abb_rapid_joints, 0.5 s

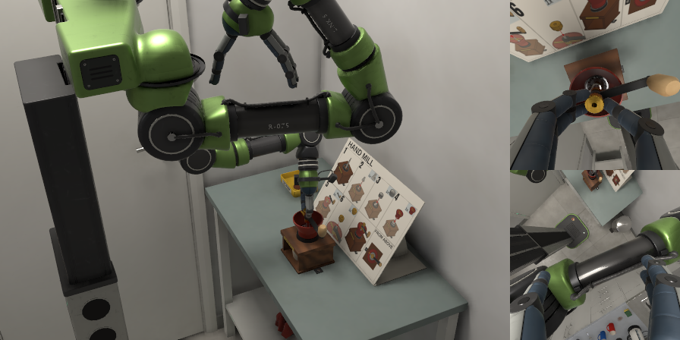R joints 14 81 134 -14 109 9, 246 -232 1626, 6 1 -100, 84 -54 4, 126, tips 0 -75 146, 12 74 147, -12 74 147. L joints -1 18 72 35 -103 73, 560 159 966, 3 6 -100, -37 -93 -6, 18, tips 0 19 145, 12 -15 146, -12 -16 147. Torso joints 830. Base. Camera -143 -1225 2103, 30 79 -54, 92 -38 -4
T_ROB_R: MoveAbsJ [14.1,80.8,133.7,-13.9,109.3,8.8], vmax, fine, tool0;
T_ROB_R: g_MoveTo 126.1;
T_ROB_R: Set_thumb [0.0,-74.9,145.6];
T_ROB_R: Set_index [11.5,73.6,146.7];
T_ROB_R: Set_middle [-11.5,73.6,146.7];
T_ROB_L: MoveAbsJ [-1.0,18.4,72.4,34.7,-102.6,73.1], vmax, fine, tool0;
T_ROB_L: g_MoveTo 17.5;
T_ROB_L: Set_thumb [0.0,19.0,144.9];
T_ROB_L: Set_index [11.5,-15.5,146.3];
T_ROB_L: Set_middle [-11.5,-15.8,146.8];
Set_torso [829.8];
Set_base [0.0,0.0,0.0];

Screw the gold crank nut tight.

T_ROB_R: MoveAbsJ [14.1,80.9,133.8,-13.8,109.2,8.8], vmax, fine, tool0;
T_ROB_L: MoveAbsJ [-0.7,17.3,74.2,36.3,-98.9,80.0], vmax, fine, tool0;
T_ROB_L: g_MoveTo 26.6;
T_ROB_L: Set_thumb [0.0,24.1,145.3];
T_ROB_L: Set_index [11.5,-20.9,146.8];
T_ROB_L: Set_middle [-11.5,-20.7,147.4];
Set_base [0.0,0.1,0.0];
